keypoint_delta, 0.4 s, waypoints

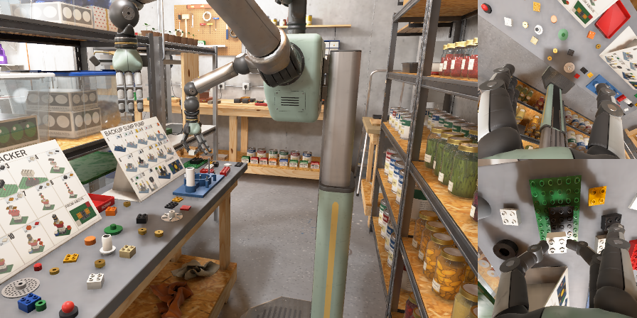R -234 422 1796, 0 100 2, 96 0 -28, 25, tips 0 -23 144, 23 86 142, 0 20 146, -23 83 144. L -303 105 1009, 0 100 0, -30 0 95, 126, tips 0 76 145, 23 -74 147, 0 -74 147, -23 -74 147. Base. Camera 502, 0 25 97, 100 -1 0

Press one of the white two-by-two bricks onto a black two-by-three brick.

R500502499513500496486500505t500524490i500502498m500464481r500505497 L501500500501500500497500499 B500501500
